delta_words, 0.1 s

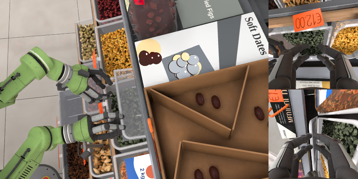R 26 879 373, 97 -17 17, 16 99 4, 0, tips 18 -9 145, 18 6 143, -18 7 145, -18 -8 145. L -30 890 499, 76 65 5, -4 -4 100, 24, tips 18 20 146, 18 -20 146, -18 -19 147, -18 19 147. Camera 2070, 7 87 49, 100 -8 0

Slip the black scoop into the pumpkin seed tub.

R left 22 down 24 near 4 tipnear 1 tipleft 3t500507497i500488494m500495498r500513493 L left 38 up 6 away 20 cw 1 close 7t500496499i500506499m500507498r500494499
